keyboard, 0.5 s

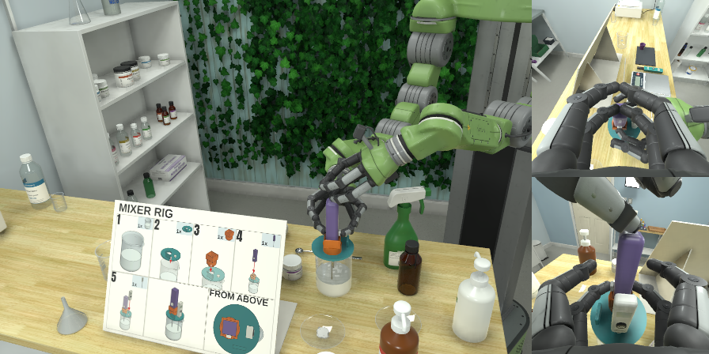R 112 573 828, -19 21 -96, -98 -13 17, 69, tips 19 -41 146, 18 45 145, -18 21 146, -18 -21 146. L 103 482 829, -82 56 13, 17 1 99, 0, tips 18 5 146, 18 -8 146, -18 -7 145, -18 6 145. Base. Camera 769, -3 47 88, 100 7 0

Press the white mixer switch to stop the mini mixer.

-
